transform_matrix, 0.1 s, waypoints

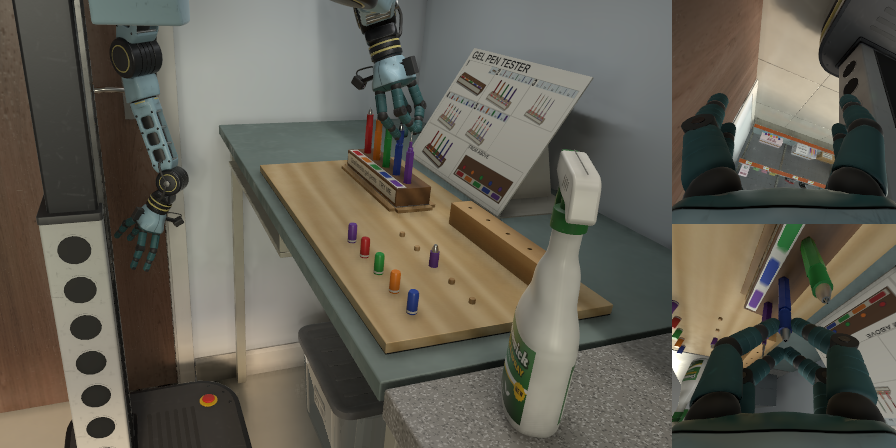R 498 -193 1063, 23 -34 -91, 84 55 0, 8, tips 19 -11 131, 19 14 131, -19 5 130, -19 -6 130. L -20 284 642, -51 8 -86, 27 -93 -25, 112, tips 19 66 131, 19 -66 131, -19 -66 131, -19 66 131. Base. Camera 15 -1149 1323, 32 86 -40, 94 -32 5
right matrix: -0.497 0.837 0.230 0.498 0.762 0.548 -0.345 -0.193 -0.414 0.004 -0.910 1.063; gripper: 0.008; thumb: 0.019 -0.011 0.131; index: 0.019 0.014 0.131; middle: -0.019 0.005 0.130; ring: -0.019 -0.006 0.130
left matrix: 0.821 0.266 -0.505 -0.020 0.353 -0.932 0.084 0.284 -0.449 -0.247 -0.859 0.642; gripper: 0.112; thumb: 0.019 0.066 0.131; index: 0.019 -0.066 0.131; middle: -0.019 -0.066 0.131; ring: -0.019 0.066 0.131
base: 0.000 0.000 0.000

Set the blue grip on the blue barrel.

right matrix: 0.303 0.942 -0.143 0.486 0.853 -0.335 -0.400 -0.192 -0.425 -0.001 -0.905 1.063; gripper: 0.000; thumb: 0.019 -0.003 0.128; index: 0.019 0.001 0.126; middle: -0.019 -0.005 0.125; ring: -0.019 0.005 0.125
left matrix: 0.824 0.262 -0.503 -0.020 0.348 -0.934 0.083 0.283 -0.448 -0.243 -0.860 0.643
